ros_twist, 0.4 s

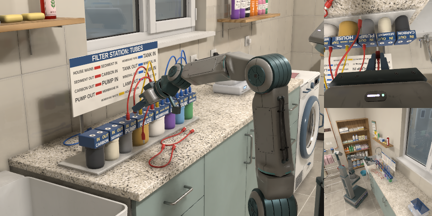R 435 -413 1113, 66 -48 -58, 58 82 -2, 13. Base. Camera 420 1108 1523, -5 -96 -26, -100 5 -2

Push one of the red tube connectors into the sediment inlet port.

twist: {linear: {x: 0.170, y: 0.042, z: -0.040}, angular: {x: 0.00, y: 0.00, z: 0.03}}
gripper: {position: 0.000}
cmd_vel: {linear: {x: 0.000, y: 0.000}, angular: {z: 0.000}}
